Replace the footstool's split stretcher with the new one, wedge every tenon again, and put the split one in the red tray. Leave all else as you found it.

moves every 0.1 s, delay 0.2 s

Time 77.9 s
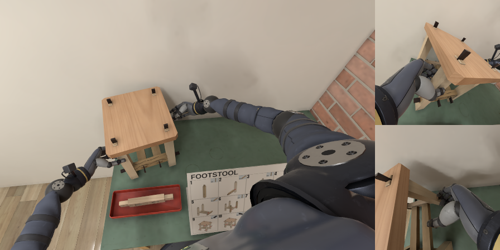C552 R484657392416548474496542591062t515499625i518596626m505555606r490555608l475566607e576595327 L436653336585543531534501406030t515477624i521432626m503431625r487431622l472436609e410617221 E468552

Rm501498493r501499489l500497478
Rm501498496r501500498l501500495
Rr501500498l501500498
Rr500501496
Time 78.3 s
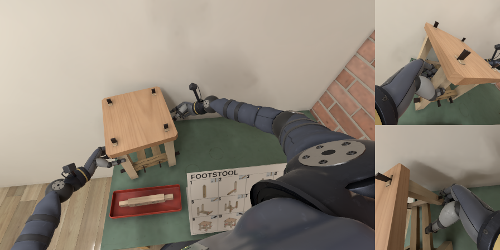C552 R484657392416548474496542591071t515488623i515602625m506544577r490540570l478538562e576595327 L436653336585543531534501406030t515477624i521432626m503431625r487431622l472436609e410617221 E468552

Rm500500499
Rr500500498
Rl500501499
hold
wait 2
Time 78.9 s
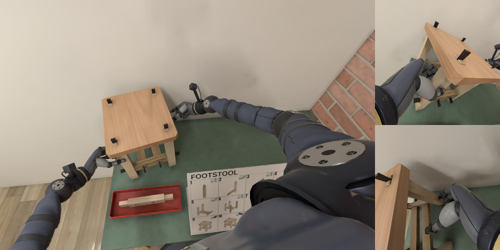C552 R484657392416548474496542591070t515488623i515602625m506543574r490540566l479539560e576595327 L436653336585543531534501406030t515477624i521432626m503431625r487431622l472436609e410617221 E468552

R504506492492502500500t500506502i500497501
R508513484484504501500t500517502i500489501e505498499
R510517480481505501500t500517501i500488500
R511516481482504501500t500512500i500491499
R510517480481504501500t500509499i500492499
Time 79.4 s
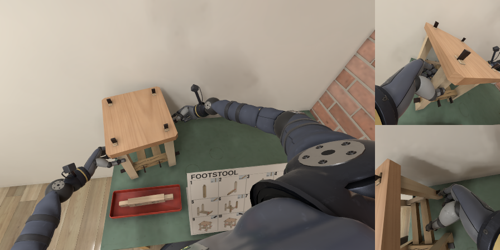C552 R486661388415543470499555584056t515498625i515595626m506543574r490540566l479539560e577595327 L436653336585543531534501406030t515477624i521432626m503431625r487431622l472436609e410617221 E468552

R510516481481504501500t500514500i500488500
R509516480481504501500t500514500i500487500
R510516481482504501500t500512500i500488500
R510516480482504501500t500509500i500488500
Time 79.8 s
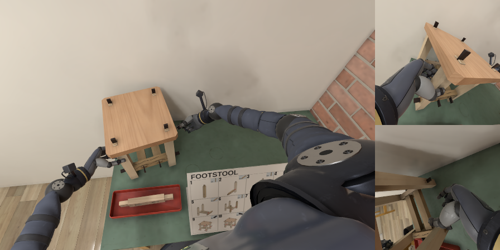C552 R490668378412532465503578563031t515516624i515579625m506543574r490540566l479539560e578597324 L436653336585543531534501406030t515477624i521432626m503431626r487431622l472436609e410617221 E468552

R510516480481504501500t500508500i500489500
R509516480481504501500t500508500i500495500
R510517480481504500500t500503500i500496500
R510516480482504500500i500499500
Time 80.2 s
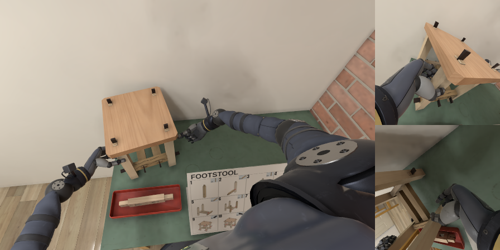C552 R494674371409521464505591542016t515525624i515567625m506543574r490540566l479539560e578599322 L436653336585543531534501406030t515477624i521432626m503431626r487431622l472436609e410617221 E468552

R510516480482504501500t501505498i501492498m500500499r500500499l500500499
R510517480481504501500t500502500i500499500m500501500r499500500l500499500
R509515481483504501500t501507499i501494499m500500499r500500499l500500499 Lt504465486m502510496r501506498
R505509488489502501500t501512497i501489497m500500497r500500497l500500498
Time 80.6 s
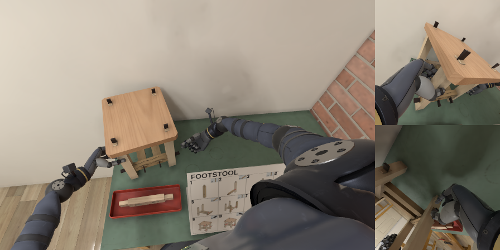C552 R498681363407510465505599515009t515529624i516563625m506543574r490540566l479539559e576603320 L436653336585543531534501406030t515477624i521432626m503431626r487431622l472436609e410617221 E468552

R502503495t500498501i499502501m500500501r500500501l500500501
Ri499506501r500500501l500500501
Rt499492502
R499500499
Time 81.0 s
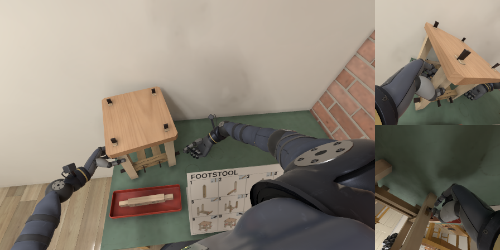C552 R500684359406505467504600501002t516535623i516559624m507543573r490540565l478539559e573605318 L436653336585543531534501406030t515476624i521432626m504431625r488431622l472436609e410617221 E468552

R493500498500500499500
R487500496499499499500
R485499495499499499500
R487499494499499499500
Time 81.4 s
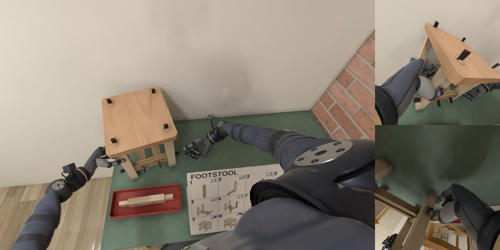C552 R498684358406505466505600501010t515529624i515565625m507544575r490540566l478539560e573605318 L436653336585543531534501406030t515476624i521432626m504431625r488431622l472436609e410617221 E468552

R489499495
R491500496e497498503
R494499498
hold
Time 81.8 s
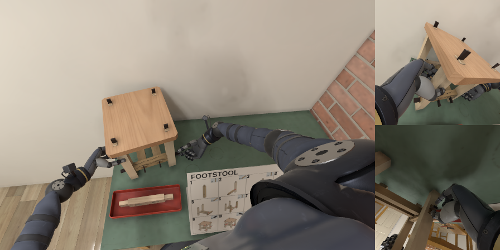C552 R493684356406506465506600500010t515529624i515565625m507544575r490540566l478539560e571606319 L436653336585543531534501406030t515476624i521432626m504431625r488431622l472436609e410617221 E468552

R500500499
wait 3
Rt500505500i500497500
hold
Rt500505500i500497500
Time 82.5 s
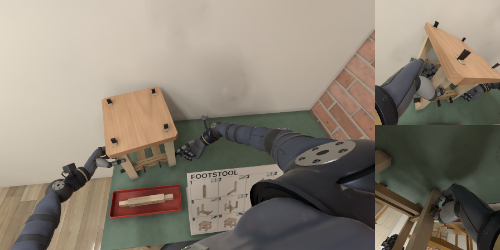C552 R492684356406506465506600500010t515529624i515565625m507544575r490540566l478539560e570605320 L436653336585543531534501406030t515476624i521432626m504431625r488431622l472436609e410617221 E468552

Rt500504500i500496500
Rt500504500
Rt500504500i501496500
Rt500504500i501496500
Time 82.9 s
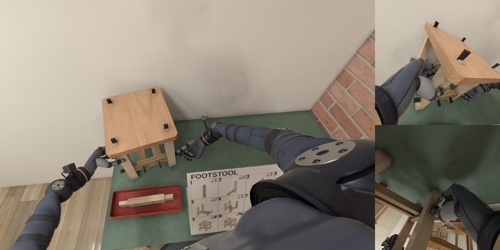C552 R492684356406506465506600500002t515535624i516560625m507544575r490540566l478539560e570605320 L436653336585543531534501406030t515476624i521432626m504431625r488431622l472436609e410617221 E468552

Rt500499500
Ri500496501
Ri500496500
Ri500494500
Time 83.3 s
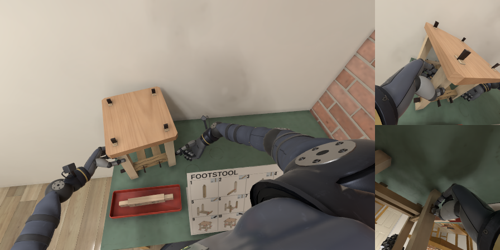C552 R492684356406506465506600500000t515536625i516556625m507544575r490540566l478539560e570605320 L436653336585543531534501406030t515476624i521432626m504431625r488431622l472436609e410617221 E468552

Rt500506499i501495498m500500499
Rt501511497i502491496m500500497r500500498l501500498
Rt501512497i502489496r500500497
Rm500500497l501501497
Rm500500497r500500497
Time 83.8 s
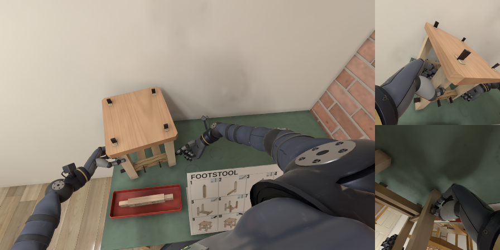C552 R492684356406506465506600500000t515537625i517554626m507544574r490540566l478539559e570605320 L436653336585543531534501406030t515476624i521432626m504431625r488431622l472436609e410617220 E468552

Rm500500497r500500497l501500497
Rm500500497l500500498
Rm500500497r500500497l500500498
R501499500m500500497l500500498 Lt505465487i499520493m500510497r500505499
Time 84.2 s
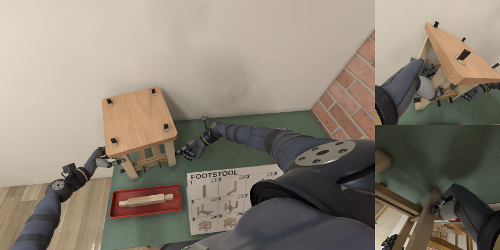C552 R492684356406506465506600500000t515538625i517554626m507544570r490540562l479540556e570605320 L436653336585543531534501406030t515476624i521432626m504431625r488431622l472436609e410617221 E468552

R503499501
R507500502m500500497r500501497l500501498
R511500503
R513500504
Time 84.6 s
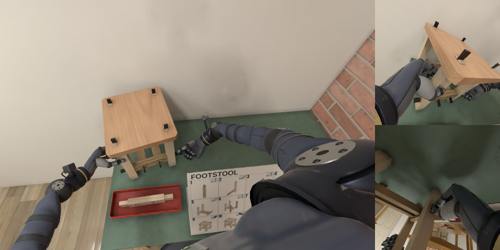C552 R493684356407506465506600500000t515538625i516554626m507544566r490540559l479540553e571605320 L436653336585543531534501406030t515476624i521432626m504431625r488431622l472436609e410617221 E468552

R514499505m500501498r500501499l500501499
R511499504
R506500502
Rr499501499
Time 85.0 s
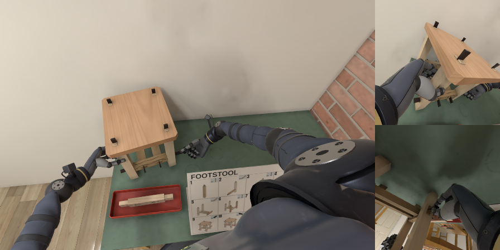C552 R498684358406506465506600500000t515538625i517554626m507545563r490541557l478541552e572605320 L436653336585543531534501406030t515476624i521432626m504431625r487431622l472436609e410617221 E468552

hold
hold
R514495499503498498500
R528489498506496497500
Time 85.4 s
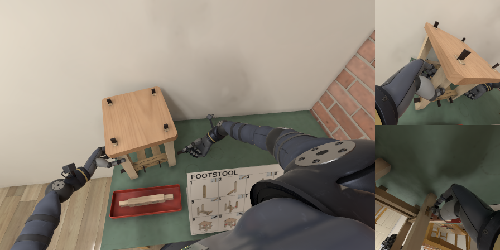C552 R499684359406506465506600500000t515538625i517554626m507545563r490542556l478542551e572605320 L436653336585543531534501406030t515476624i521432626m504431625r487431622l472436609e410617221 E468552

R537483493510494495500
R537479487513491493500
R537476484514490492500
R536476483514490492500
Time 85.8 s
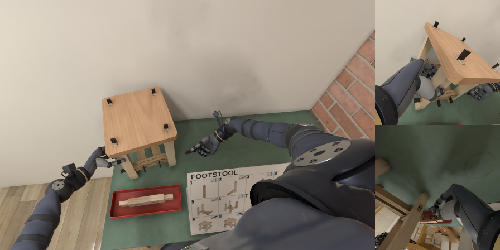C552 R511680356410515460512599512000t515538625i517554626m507545563r490542556l478542551e583599319 L436653336585543531534501406030t515476624i521432626m504431625r487431622l472436609e410617220 E468552

R536476483514490492500
R533478484513490493500
R521486490508494496500
R507495496503497499500
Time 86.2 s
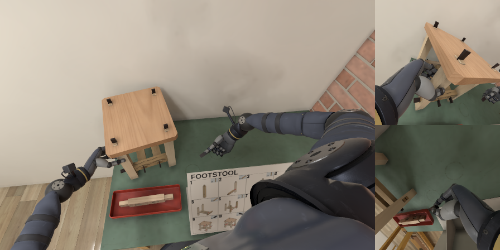C552 R527670349419536453520592534000t515538625i517554626m507545563r490542556l478542551e602583317 L436653336585543531534501406030t515476624i521432626m504431625r487431622l472436609e410617221 E468552

R500499499
hold
hold
hold
